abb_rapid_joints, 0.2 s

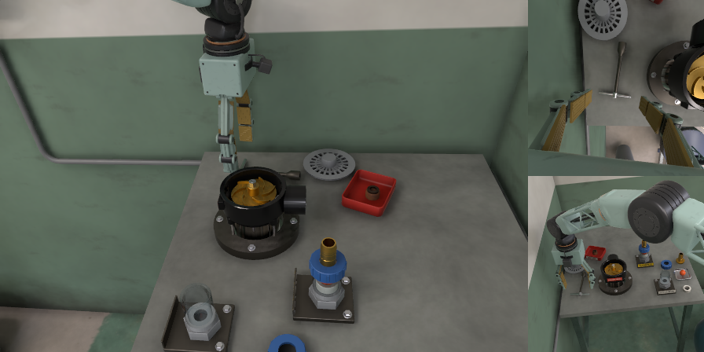R joints -46 75 45 0 60 54, 774 768 875, 0 0 -100, -14 -99 0, 118. Torso joints 257. Camera 941 -37 1426, -11 78 -61, 99 9 -6
MoveAbsJ [-45.9,75.1,44.9,0.0,60.1,53.7], vmax, fine, tool0;
g_MoveTo 117.6;
Set_torso [256.8];

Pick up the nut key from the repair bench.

MoveAbsJ [-45.9,76.7,43.6,0.0,59.7,53.7], vmax, fine, tool0;
g_MoveTo 109.6;
